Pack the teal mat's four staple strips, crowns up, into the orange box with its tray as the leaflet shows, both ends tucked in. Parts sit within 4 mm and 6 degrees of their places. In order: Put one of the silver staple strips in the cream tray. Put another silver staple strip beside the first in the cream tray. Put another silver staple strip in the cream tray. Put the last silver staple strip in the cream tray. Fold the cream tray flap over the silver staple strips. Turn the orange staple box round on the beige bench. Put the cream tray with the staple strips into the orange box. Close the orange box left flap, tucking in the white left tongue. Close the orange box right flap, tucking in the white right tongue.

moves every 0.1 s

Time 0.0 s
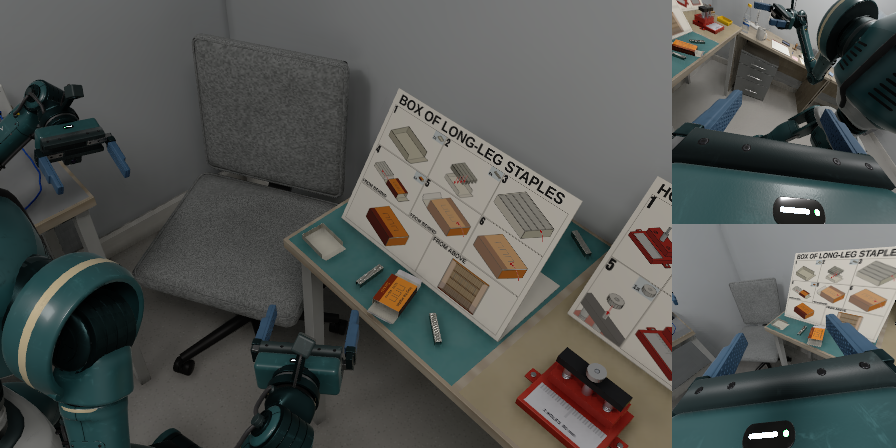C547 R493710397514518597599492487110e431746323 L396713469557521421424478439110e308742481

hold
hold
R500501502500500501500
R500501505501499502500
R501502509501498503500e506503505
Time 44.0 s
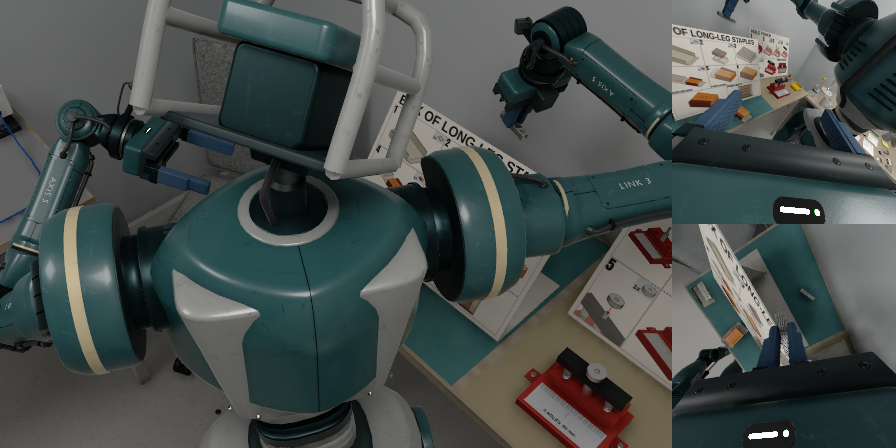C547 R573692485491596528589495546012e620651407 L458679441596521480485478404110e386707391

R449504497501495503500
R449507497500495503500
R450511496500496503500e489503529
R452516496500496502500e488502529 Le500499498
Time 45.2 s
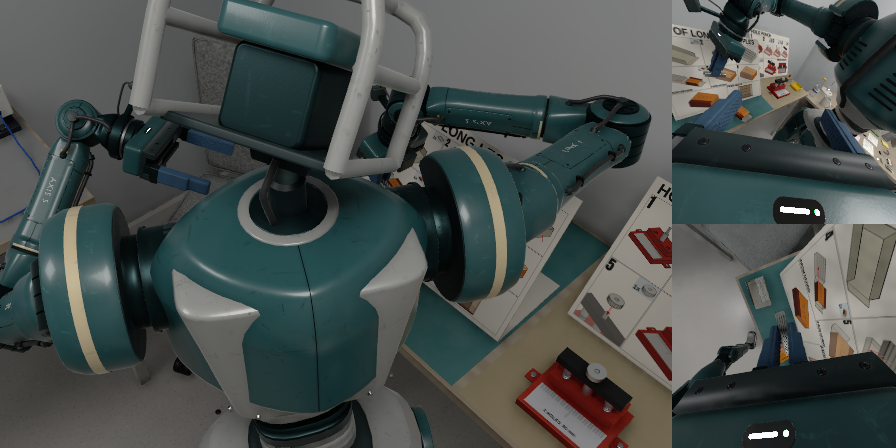C547 R518722477484596522580500560012e599663443 L458679441596521480485478404110e386707391

R469540493498498499500
R470539493499497498500
R471539494499497498500
R475540495498498499500
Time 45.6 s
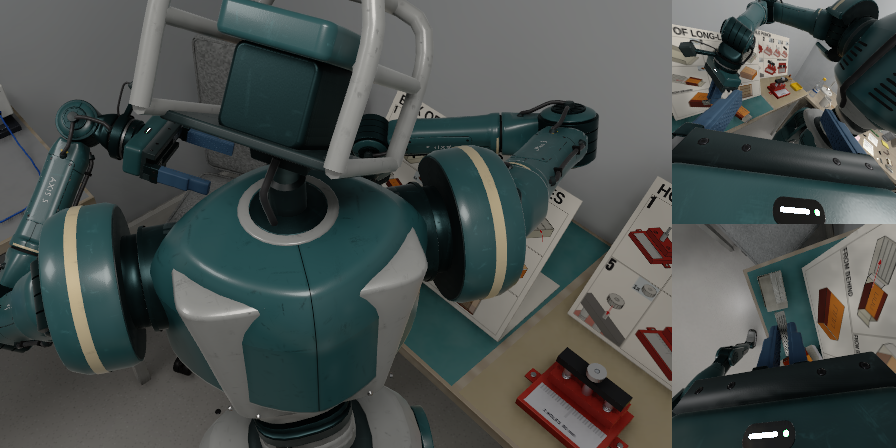C547 R505740474485597519578499563012e586673451 L458679441596521480485478404110e386707391

R479540497498498499500
R486539499498499499500
R492537501498500499500
R496532502499500499500e488512501
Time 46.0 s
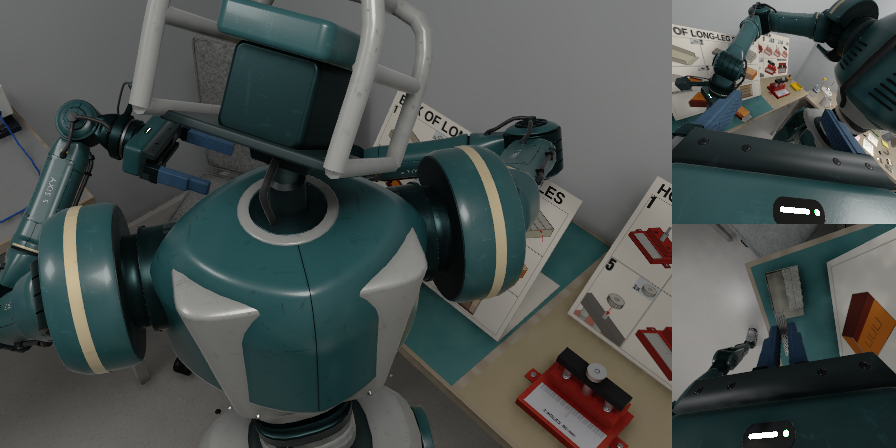C547 R498757473487598515577500564012e577682453 L458679441596521480485478404110e386707391

R498524502
R499513502500500499500
hold
hold
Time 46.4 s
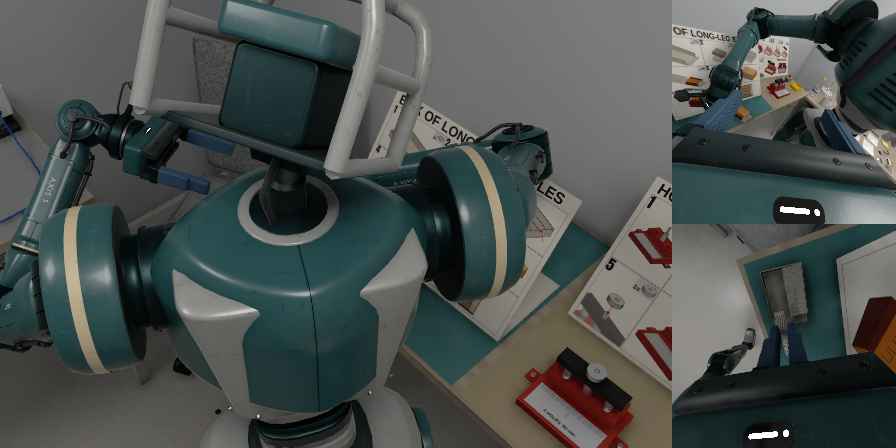C547 R497763474488598515577500564012e574684453 L458679441596521480485478404110e386707391

hold
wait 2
R494499507
R488500515
R484501520500501500500
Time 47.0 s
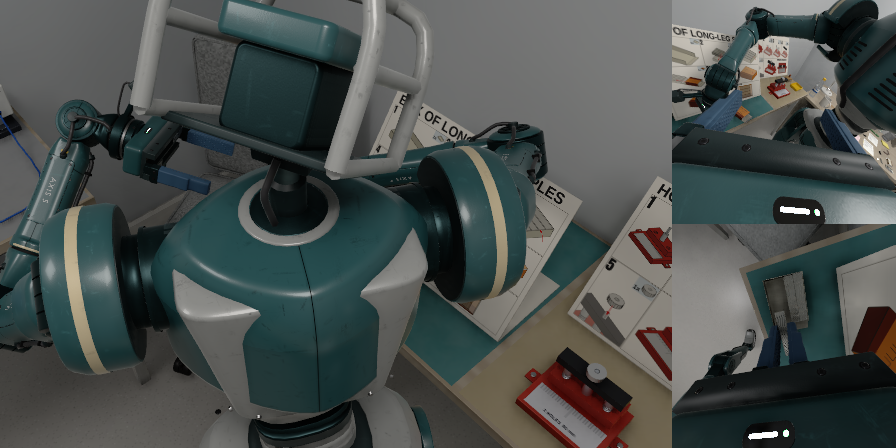C547 R495763477488598515577499564012e571684455 L459679441596521480485478404110e386707391

R485503520
R490507513500501500500
R496510506
R500509503
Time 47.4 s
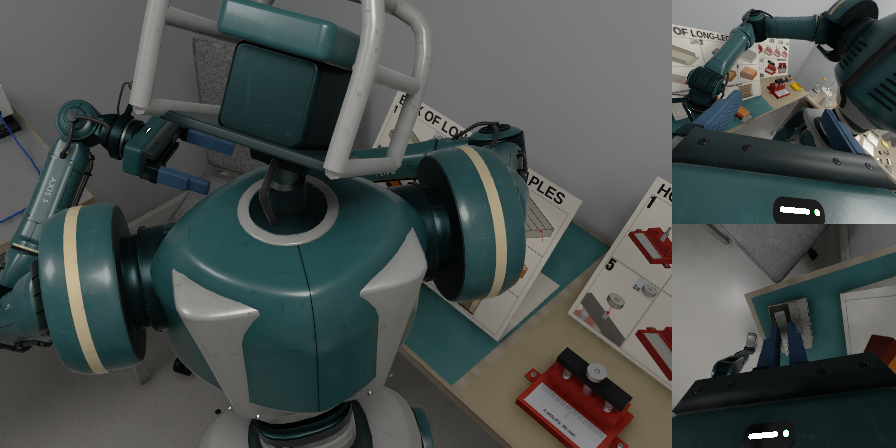C547 R490766483489598515578500563012e565686456 L458679441596521480485478404110e386707391

R501505504
R501502504
R501500503
R501500502
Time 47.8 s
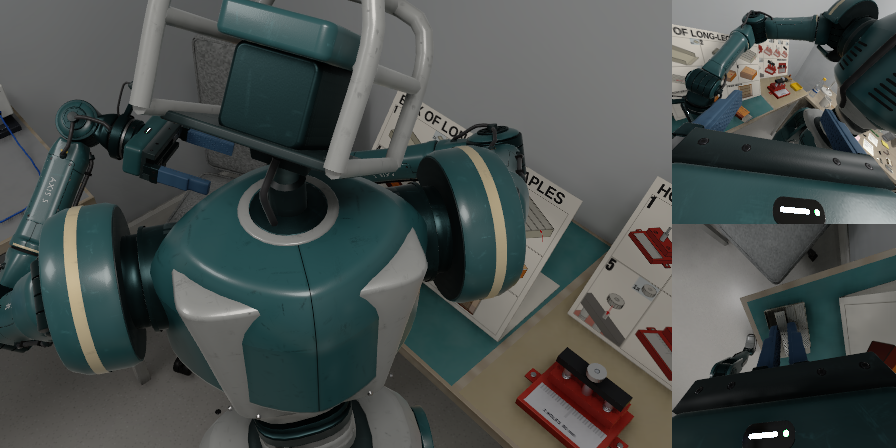C547 R491767484488598515578500563012e565686456 L458679441596521480485478404110e386707391

R500501501500500500510
R500501500500500500504
hold
hold
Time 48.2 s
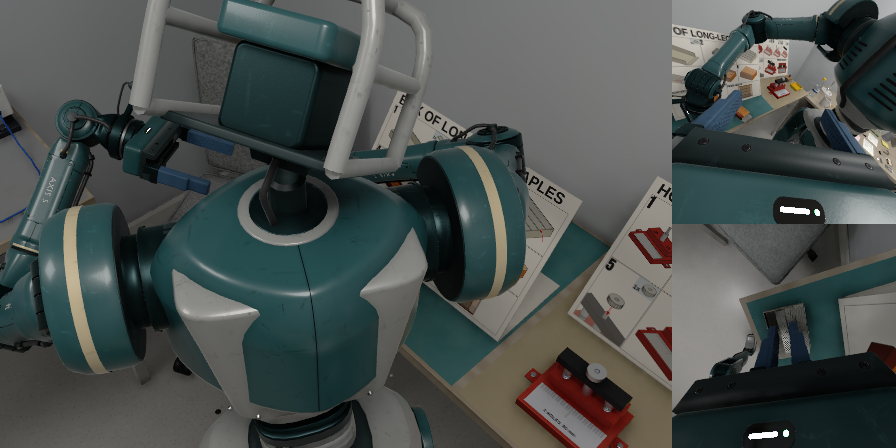C547 R491768485488598515578500563016e565687456 L458679441596521480485478404110e386707391

hold
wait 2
R500486500500500501504
R502472501500500501508
R508460501
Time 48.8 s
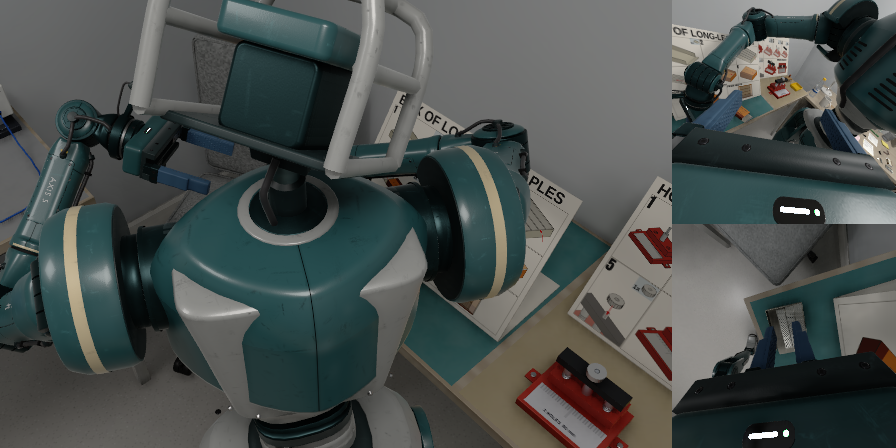C547 R491762485488598515578500563024e567684456 L458679441596521480485478404110e386707391

R514455500501498501503
R519453501502497501500e527473499
R523454500501496501503
R525454500501496502500
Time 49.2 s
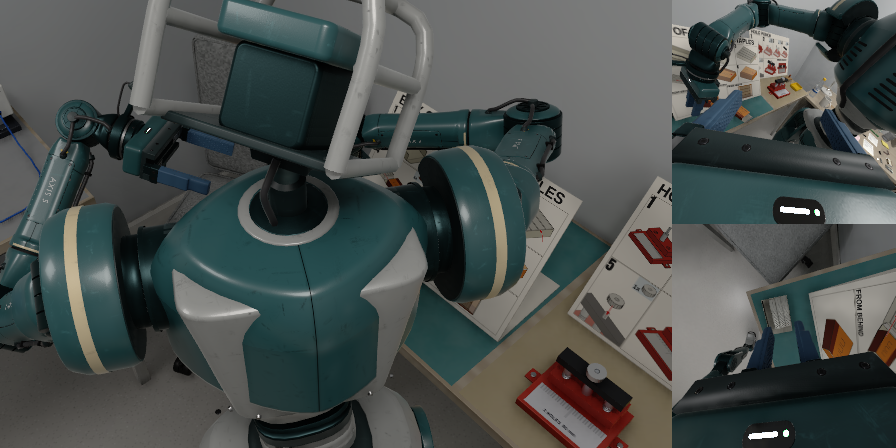C547 R499742485486598517575500566030e578673456 L458679441596521480485478404110e386707391

R525454501501497502503
R524454501501497502500
R524454501501496501503
R525455501502496501500
